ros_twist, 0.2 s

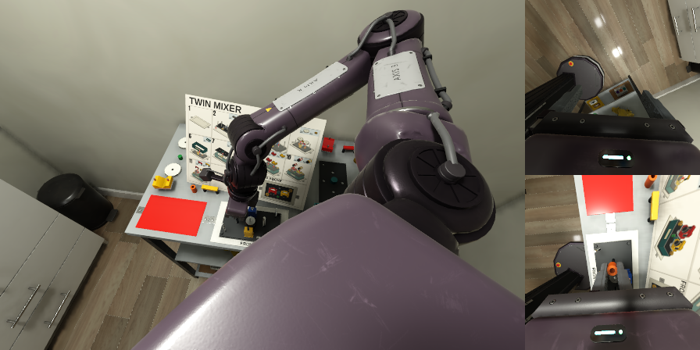R 350 -200 103, 17 12 -98, 58 -81 0, 16. L 338 301 193, 0 0 -100, 100 0 0, 110. Base. Head -46 56. Camera 104 -51 686, 39 -41 -83, -72 -69 0

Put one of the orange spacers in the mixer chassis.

right_twist: {linear: {x: 0.001, y: 0.000, z: -0.028}, angular: {x: 0.00, y: 0.00, z: 0.00}}
right_gripper: {position: 0.000}
left_twist: {linear: {x: 0.000, y: 0.000, z: 0.000}, angular: {x: 0.00, y: 0.00, z: 0.00}}
left_gripper: {position: 0.110}
cmd_vel: {linear: {x: 0.000, y: 0.000}, angular: {z: 0.00}}
head: {pan: 0.00, tilt: 0.00}
